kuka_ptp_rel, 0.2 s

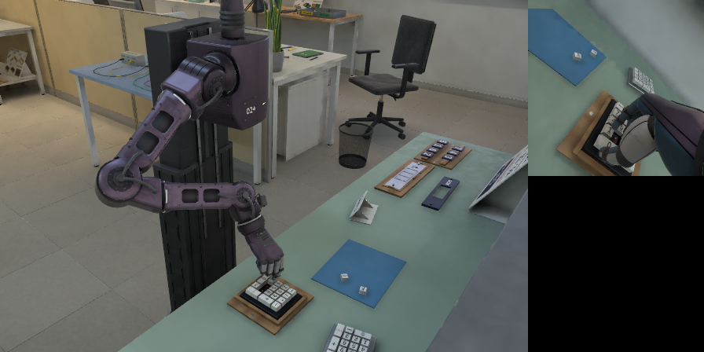R joints -11 64 -34 132 8 -67 72, 312 -243 814, -9 1 -100, 98 -16 -9, 18, tips 13 17 105, 13 58 105, 6 37 62, -8 34 55, -18 33 50. Torso joints 712. Base. Camera 735 -940 1502, -47 75 -47, 85 53 1

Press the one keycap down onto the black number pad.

PTP_REL {A1 -0.02, A2 0.27, A3 0.01, A4 0.21, A5 0.94, A6 -0.34, A7 -0.20}
GRIP(14.6)
SET_thumb({thumb_x 0.0, thumb_y 0.9, thumb_z -0.2})
